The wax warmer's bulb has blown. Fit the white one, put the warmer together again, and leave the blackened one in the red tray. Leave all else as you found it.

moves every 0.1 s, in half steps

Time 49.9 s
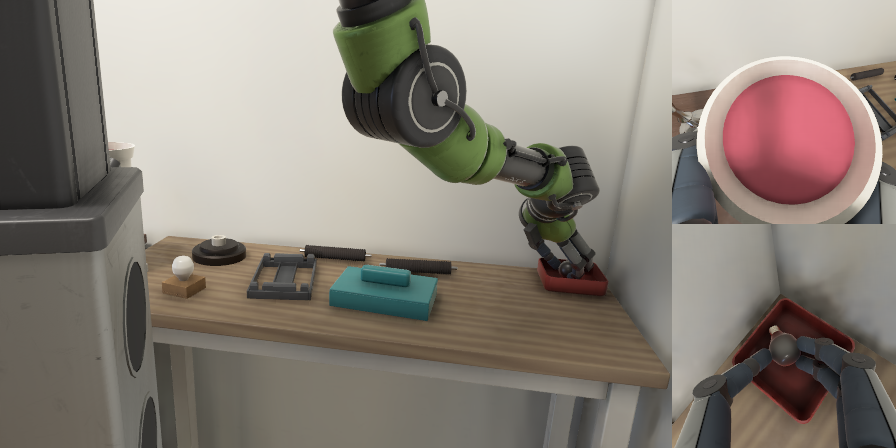C517 R605584473550582528550500413025t500479645i512522646m488520646e519507396 L405548472536569563587500451081t500550645i512454647m488450646e379515359

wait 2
Rt500504499i500496499m500498500
Rt500501500i500499500m500499500
Rt500499500i500501500m500501500
Rt500498500i500502500m500502500
Rt500497500i500503500m500504500
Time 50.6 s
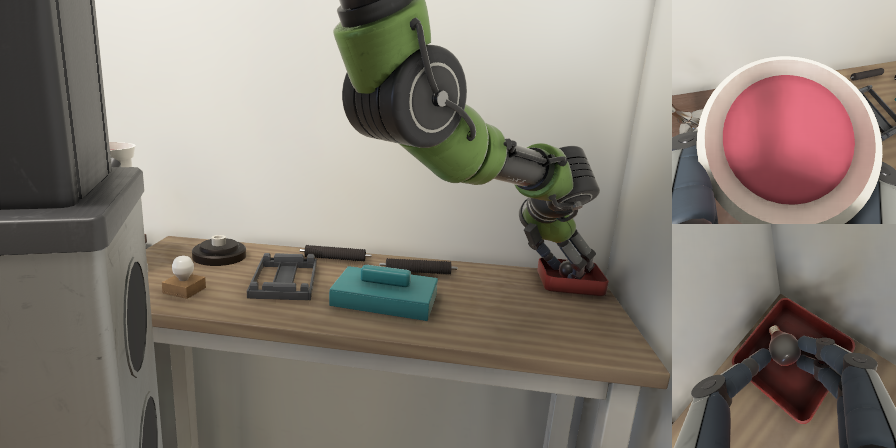C517 R605584473550582528550499413028t500477645i512524646m488521646e519507396 L405548472536569563587500451081t500550645i512454647m488450646e379515359

Rt500496500i500504500m500505500
Rt500494500i500506500m500506500
Ri500503500m500505500
hold
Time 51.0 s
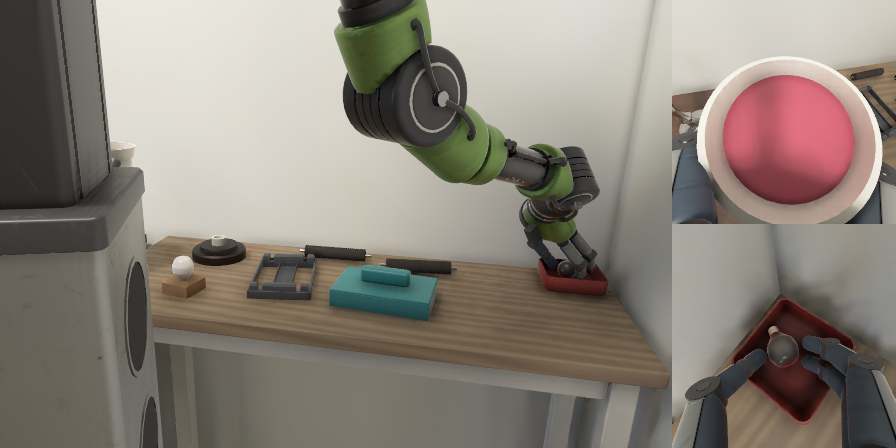C517 R605584473550582528550499413040t500471645i512528647m488528646e519507396 L405548472536569563587500451081t500550645i512454647m488450646e379515359

hold
R498492498
R498472498
R496446500500498498500
R477422505499484494500
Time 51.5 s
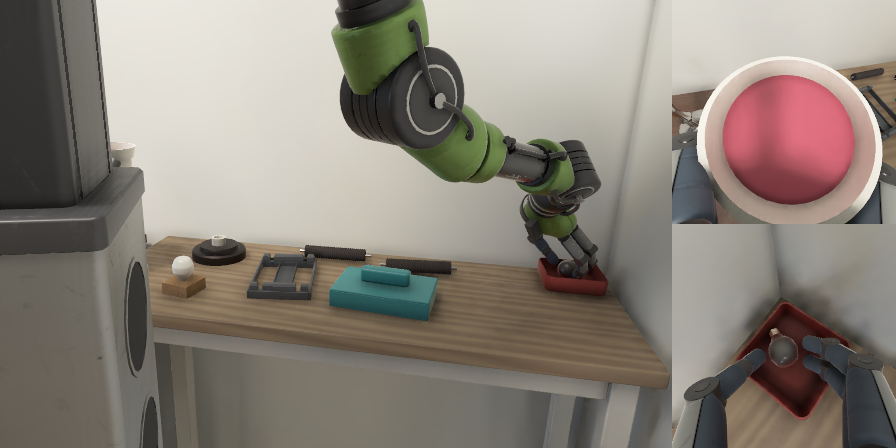C517 R605580473550582528550499413041t500471645i512528647m488528646e518508395 L405548472536569563587500451081t500550645i512454647m488450646e379515359

R450410514493466487500
R411410522485438476500
R380416526480416465500
R359428522477402459500
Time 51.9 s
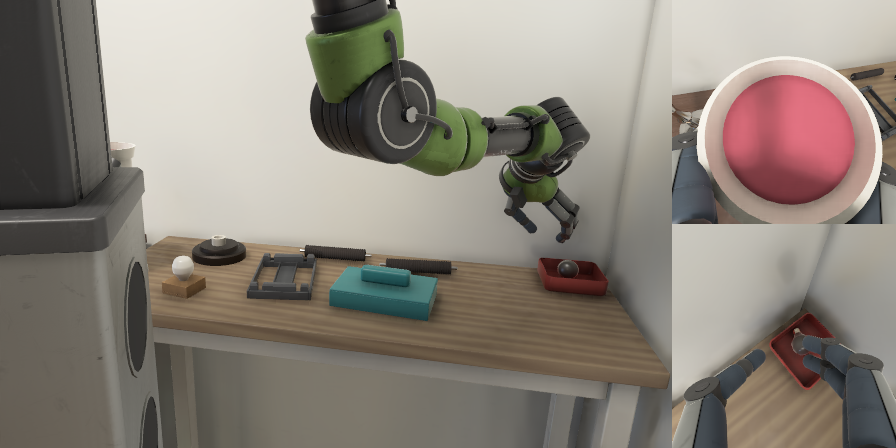C517 R592566477550578538573486433041t500471645i512528647m488528646e509511391 L405548472536569563587500451081t500550645i512454647m488450646e379515359

R347438515477396455500
R341448502475394451500
R338458491478392449500
R335470479478392447500
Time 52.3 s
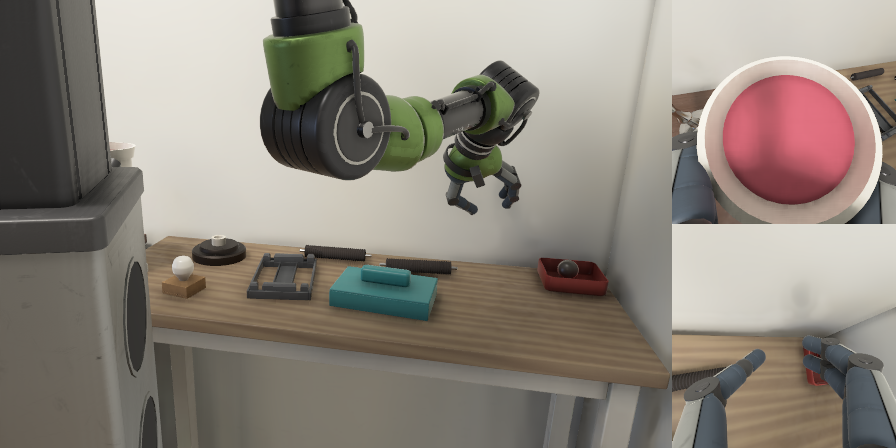C517 R566556479542572556589456489041t500471645i512528647m488528646e498514384 L405548472536569563587500451081t500550645i512454647m488450646e379515359

R336482471478390445500
R337494463479388439500
R342504460481386437500
R348510460483384438500
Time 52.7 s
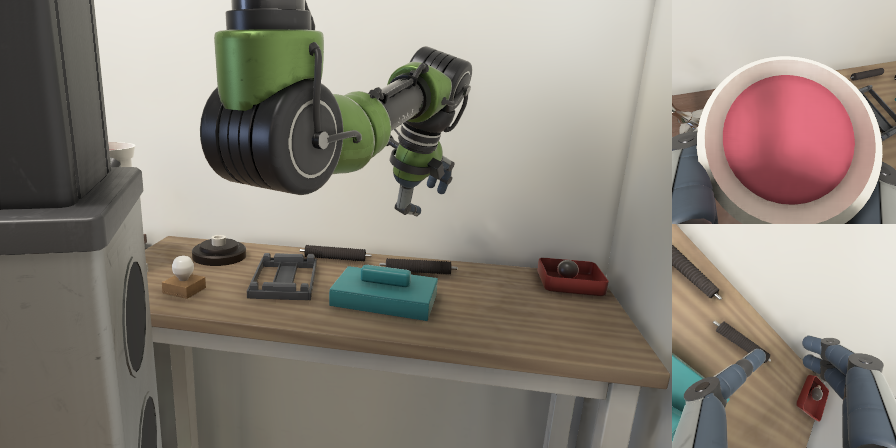C517 R537554474525568569556432547041t500471645i512528647m488528646e486515372 L405548472536569563587500451081t500550645i512454647m488450646e379515359

R355514465485382440500
R361518470486380444500
R364520474486378448500
R366520478483376452500
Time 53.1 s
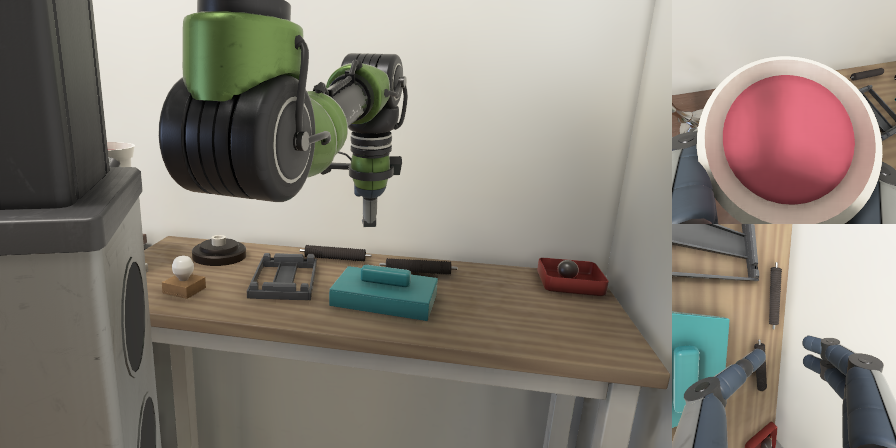C517 R512557469497570571486429569041t500471645i512528647m488528646e483514360 L405548472536569563587500451081t500550645i512454647m488450646e379515359

R363520482483374456500
R361518486482374462500
R356516488480372467500
R353510487479372471500
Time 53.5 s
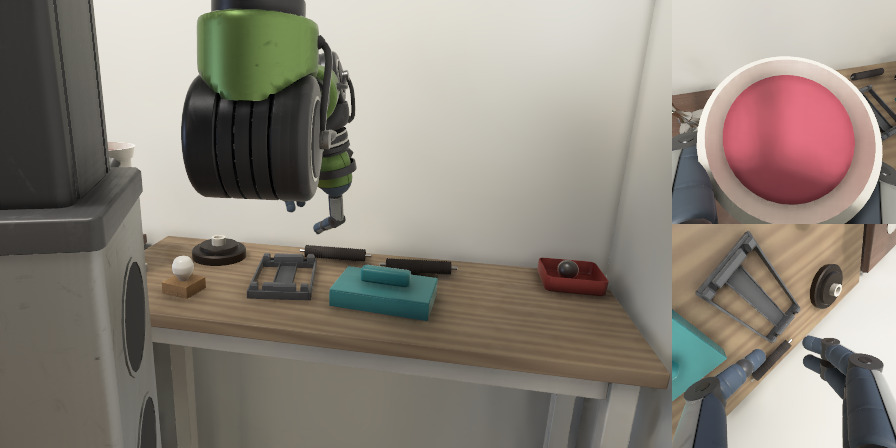C517 R487561466469581549426447541041t500471645i512528647m488528646e487514360 L405548472536569563587500451081t500550645i512454647m488450646e379515359

R349506483477372473500
R346500476475372475500
R344496472475372475500
R347494466474376479500
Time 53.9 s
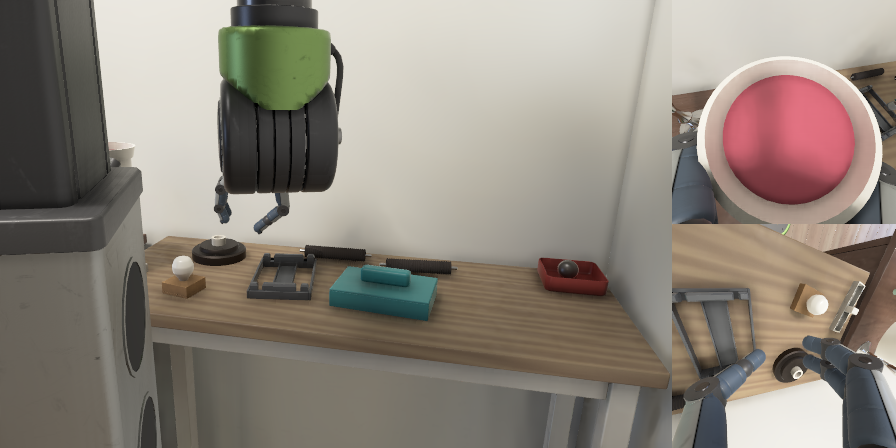C517 R461562462461592507409463481041t500471645i512528647m488528646e488515372 L405548472536569563587500451081t500550645i512454647m488450646e379515359

R359500466476388481500
R400518472483420488500
R444534481491454495500
R481534490496482500500
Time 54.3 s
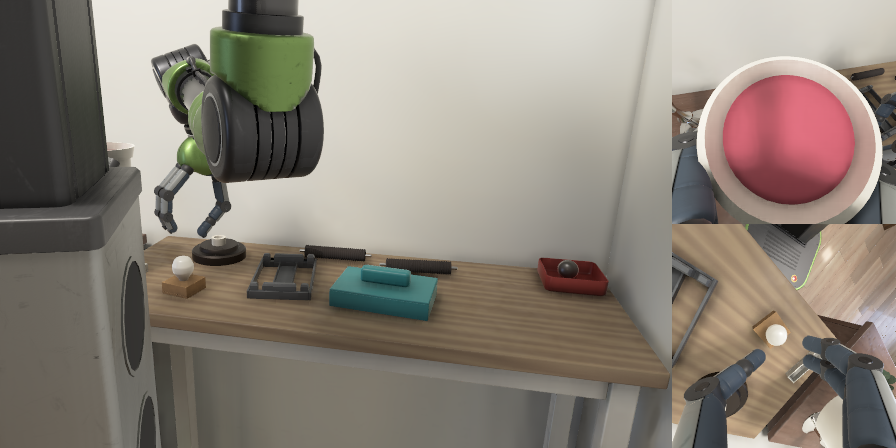C517 R441564457474594479427466440041t500471645i512528647m488528646e484515382 L405548472536569563587499451081t500550645i512454647m488450646e379515359

R496518496
hold
hold
hold
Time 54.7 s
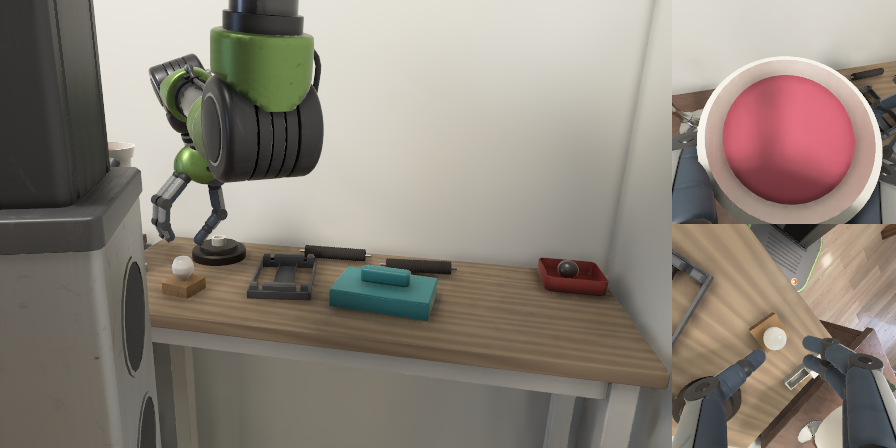C517 R441567456474594477429466439041t500471645i512528647m488528646e483515382 L405548471536569563587500451081t500550645i512454647m488450646e379515359

hold
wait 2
R502500498
hold
hold
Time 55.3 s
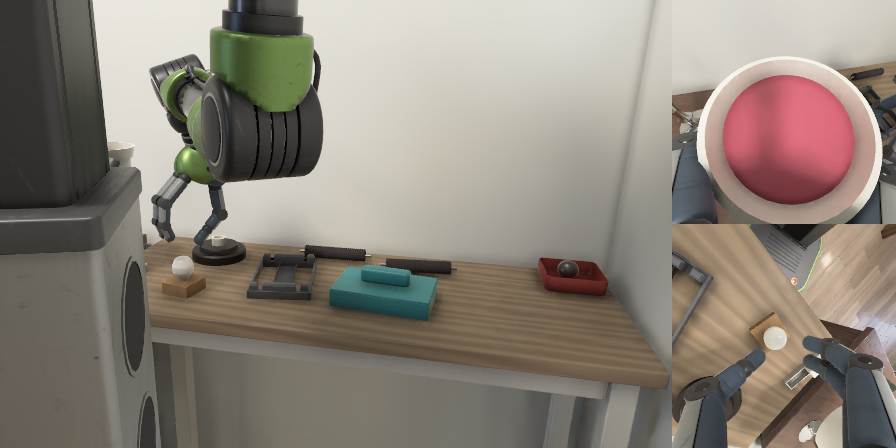C517 R441567457474594477429466439041t500471645i512528647m488528646e483515382 L405548472536569563587500451081t500550645i512454647m488450646e379515359

hold
R500514496t500497500i500503500m500503500
R500532496
R500546496
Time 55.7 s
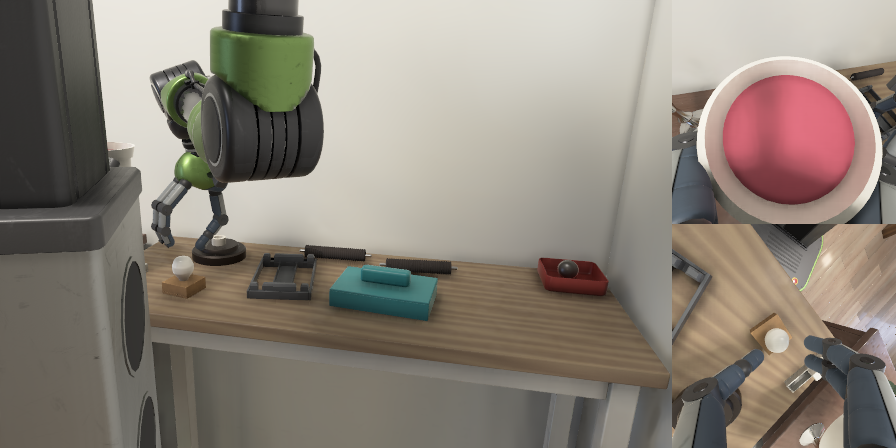C517 R441570456474594477429466439045t500469645i512530647m488530646e484515382 L405548472536569563587499451081t500550645i512454647m488450646e379515359

R500548496i500501500
R500546496
R502542496
R502530496
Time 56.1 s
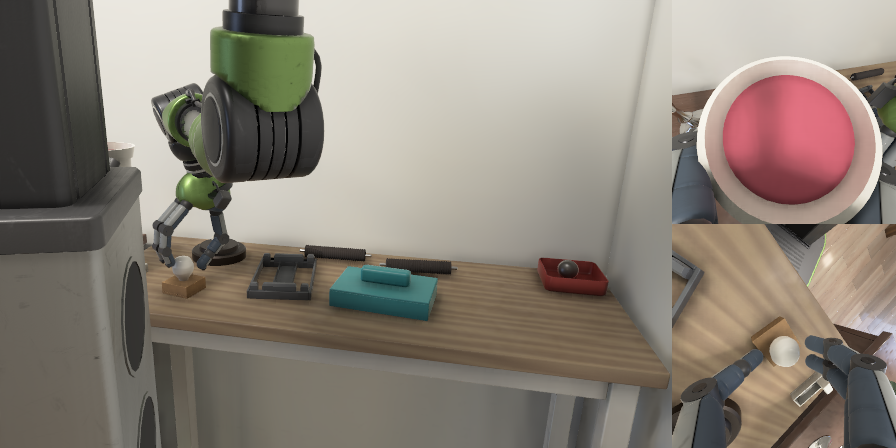C517 R441578456474594477429465439046t500468645i512531647m488531646e484515382 L405548472536569563587499451081t500550645i512454647m488450646e379515359

hold
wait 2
R500498498t500504500i500496500m500496500
Rt500505500i500495500m500495500
Rt500505500i500495500
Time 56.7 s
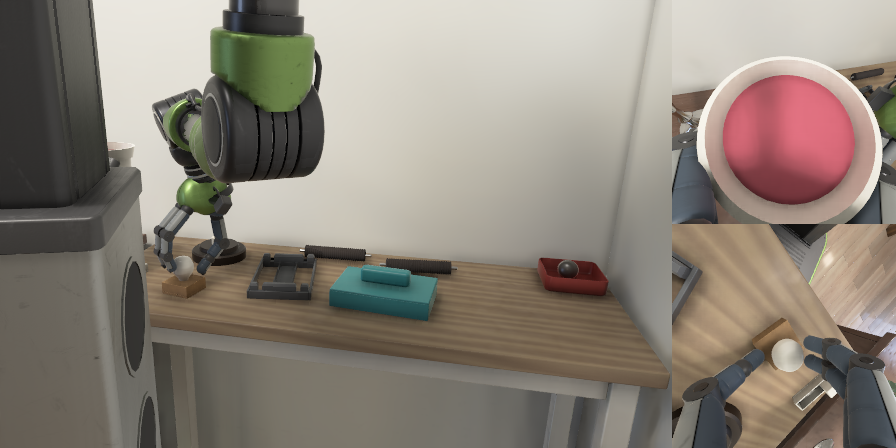C517 R441579456474594477429466439041t500471645i512529647m488529646e484515382 L405548472536569563587499451081t500550645i512454647m488450646e379515359

Rt500505500i500495500m500495500
Rt500505500i500495500m500496500
Rt500505500i500495500m500496500
Rt500505500i500495500m500495500
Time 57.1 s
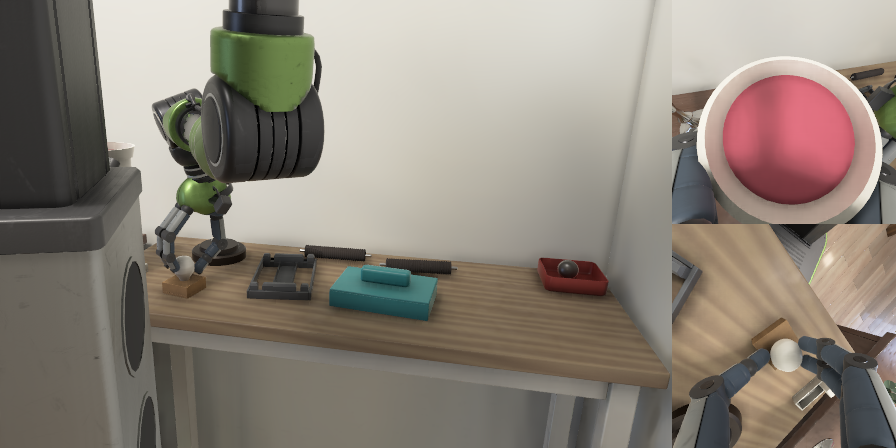C517 R441579456474594477429466439030t500477646i512523647m488524646e484515382 L405548472536569563587499451081t500550645i512454647m488450646e379515359

Rt500502500i500499500m500499500
Rt500505498i500496499m500497499
Rt500510496i500492497m500493497
R500496498t500514495i500489497m500489497
R500478498i500489497
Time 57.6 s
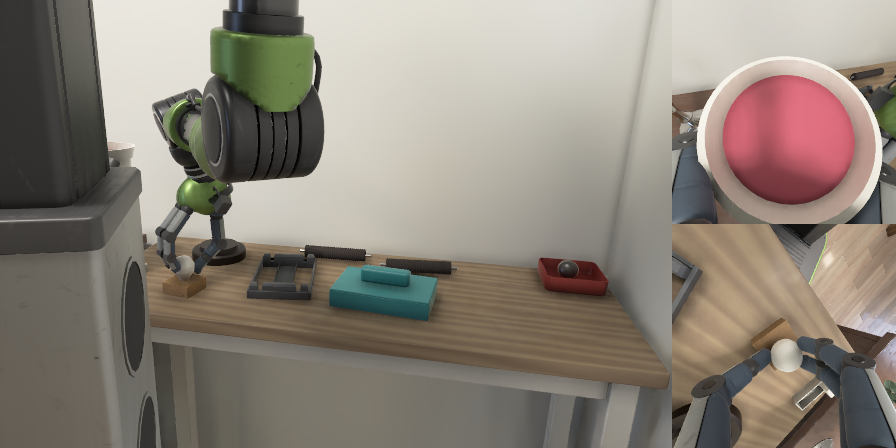C517 R441579456474594477429466439027t500479645i512522646m488523646e484515382 L405548472536569563587499451081t500550645i512454647m488450646e379515359

R500458500i500489497m500489497
R500440514500492500500
R500436532498482500500
R504444567496464500500
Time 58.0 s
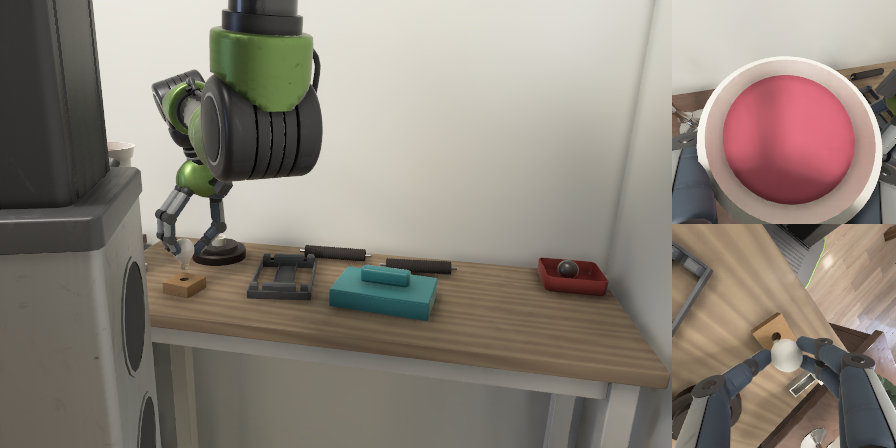C517 R441571458475594476431466436026t500479645i512522646m488522646e483515383 L405548471536569563587500451081t500550645i512454647m488450646e379515359

R507460597496448502500
R513470618496436502500
R514470624498430502500
R516466623502426502500
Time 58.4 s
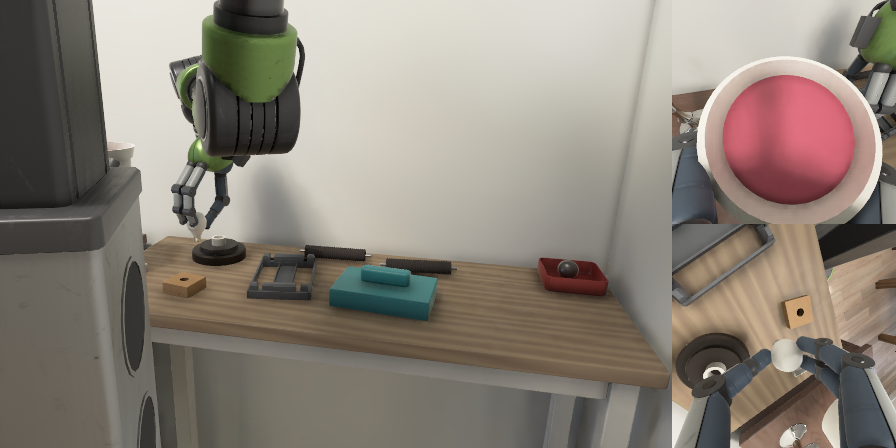C517 R443565477484593466457463418026t500479645i512522646m488522646e477511401 L405548472536569563587499451081t500550645i512454647m488450646e379515359

R515462616506426503500
R513466600508436501500
R509472580506450501500
R507484547504470498500
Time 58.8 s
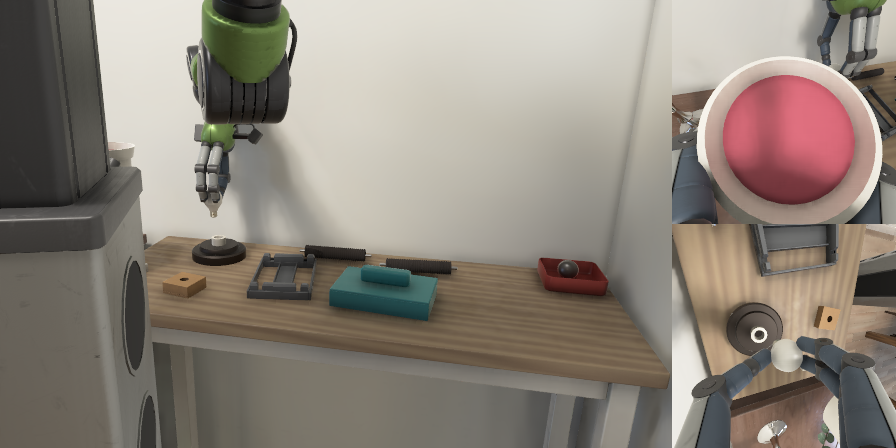C517 R445559495497594465492465407026t500479645i512522646m488522646e473504416 L405548472536569563587500451081t500550645i512454647m488450646e379515359

hold
R502498502502496500500
hold
hold
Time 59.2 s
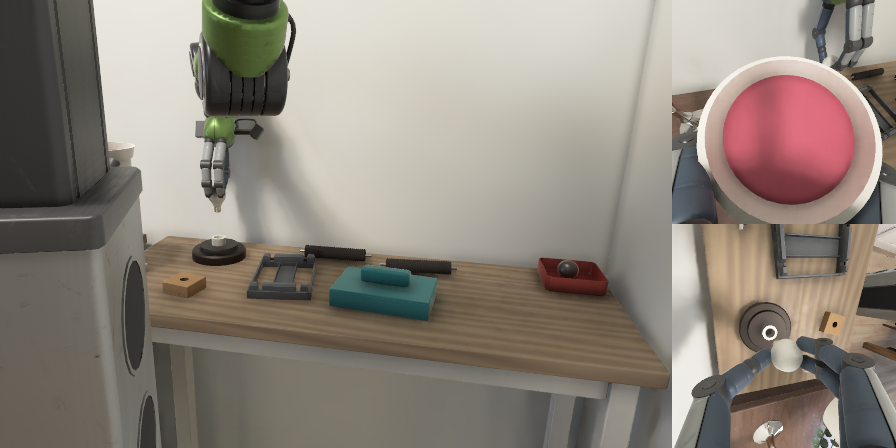C517 R446559498499594465498465406026t500479645i512522646m488522646e473503418 L405548472536569563587499451081t500550645i512454647m488450646e379515359

R500522496500500500500
R500544496498500500500
R500562496
R500560498498500500500
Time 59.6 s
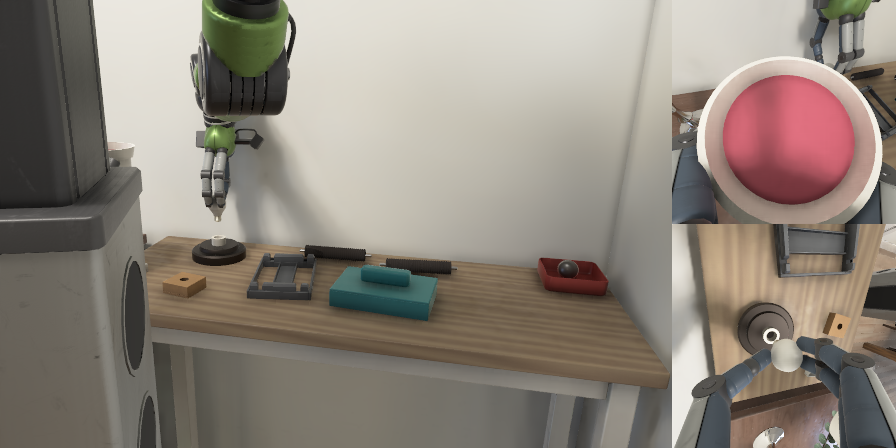C517 R446565498500593465498465407026t500479645i512522646m488522646e473503419 L405548472536569563587500451081t500550645i512454647m488450646e379515359

R500550498
R500538498
R500522496
hold
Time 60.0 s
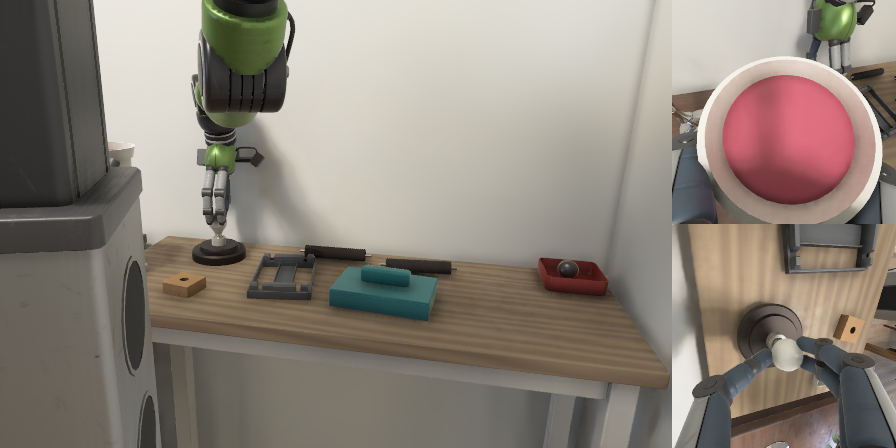C517 R446572498500593464498464407025t500480644i512522647m488523646e472502420 L405548472536569563587500451081t500550645i512454647m488450646e379515359

Rt500510497i500487496
hold
hold
R502504496500524502500m500488497
R505504494500552502500
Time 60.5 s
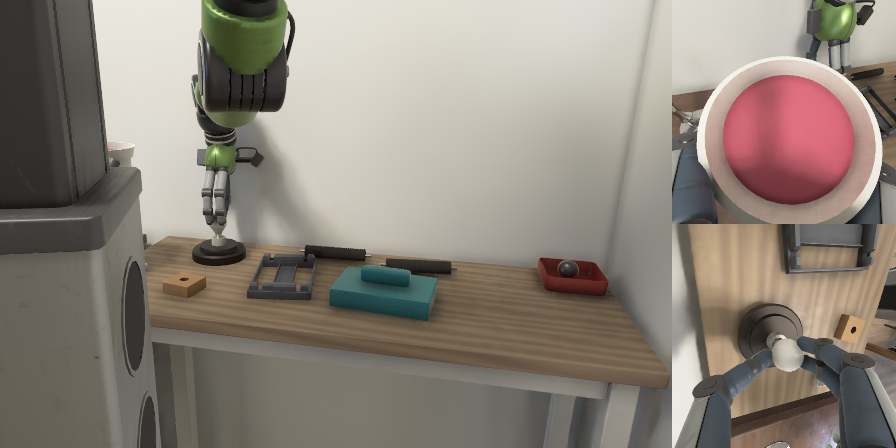C517 R446572498499593464496464407025t500480644i512522647m488523646e473502420 L405548471536569563587500451081t500550645i512454647m488450646e379515359

R507504493500590500500
R507504493498618500500
R507504491500638500500
R505504489500644500500
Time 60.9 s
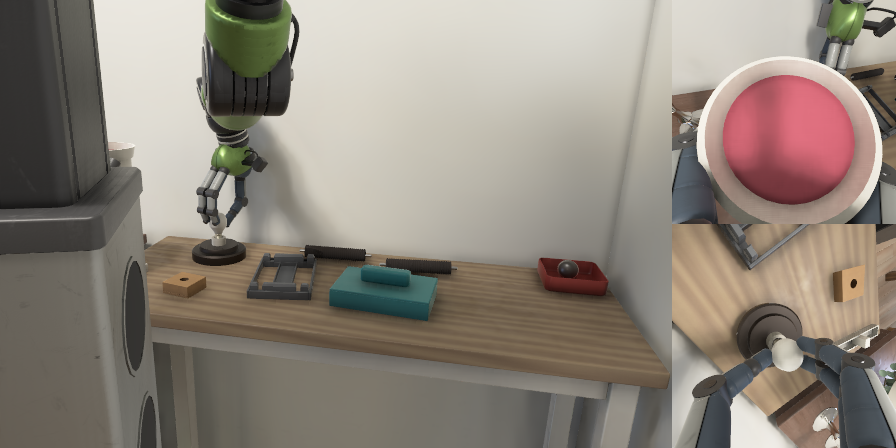C517 R447572498478593471443464426025t500480644i512522646m488523646e474503418 L405548472536569563587500451081t500550645i512454647m488450646e379515359

R503504488500646500500
R501506488498646500500
R499506488498646500500
R497504488498646500500
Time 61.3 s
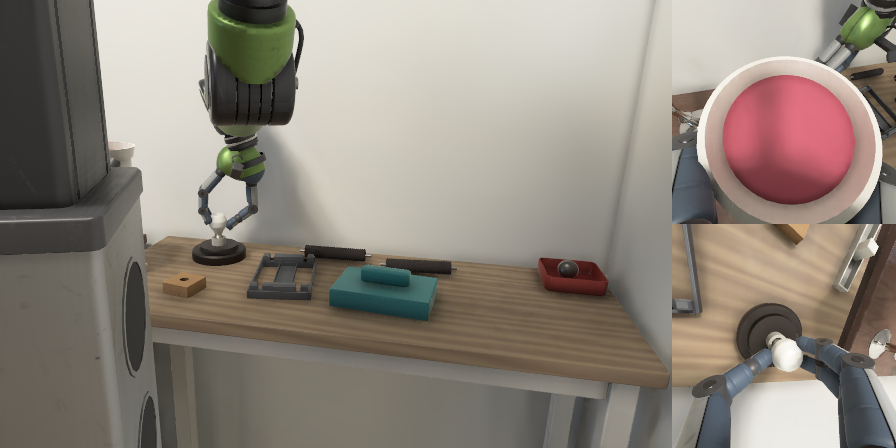C517 R447572496463593499407463495025t500480644i512522646m488522646e476506414 L405548471536569563587500451081t500550645i512454647m488450646e379515359

R495504489498646500500
R493506491498646500500
R491506493498644500500
R491506495500644500500
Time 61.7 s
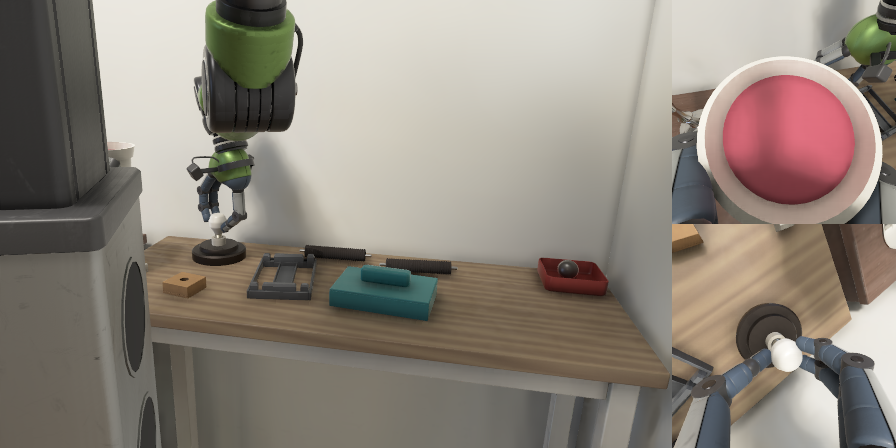C517 R446572495475593527436464567025t500479644i512521646m488522646e476507411 L405548471536569563587500451081t500550645i512454647m488450646e379515359

R490506497500644500500
R490506499500646502500
R490506501500646502500
R490506503500646502500
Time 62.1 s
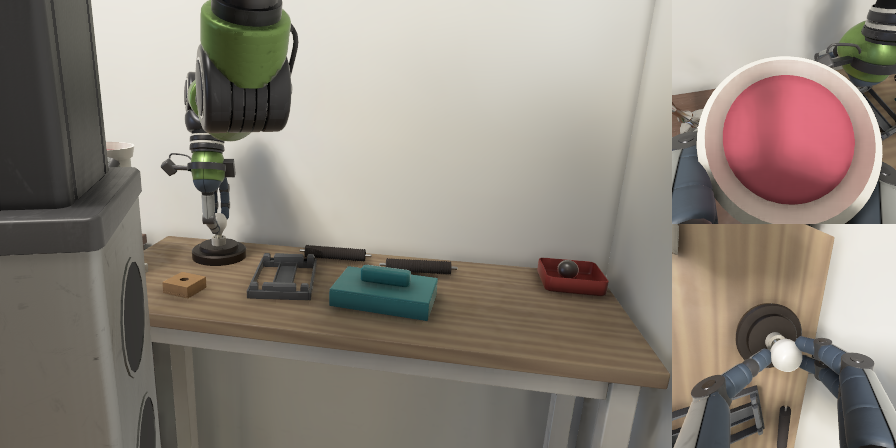C517 R445572495504593536509463593025t500479644i512521646m488522646e474507411 L405548471536569563587500451081t500550645i512454647m488450646e379515359

R491506505500646502500
R493506507500646502500
R495506507500644502500
R497506508502644502500
